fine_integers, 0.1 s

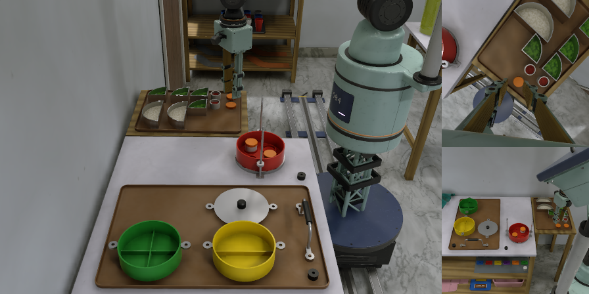R 506 -149 89, 1 2 -100, 13 -99 -2, 46. Base. Camera 1088 1148 867, -31 -75 -59, -92 38 0
50555,-14905,8907,-31185,-2087,-100,4552,0,0,0

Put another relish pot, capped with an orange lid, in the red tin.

50360,-15982,7726,-31388,-1375,-9,4551,3,-5,0
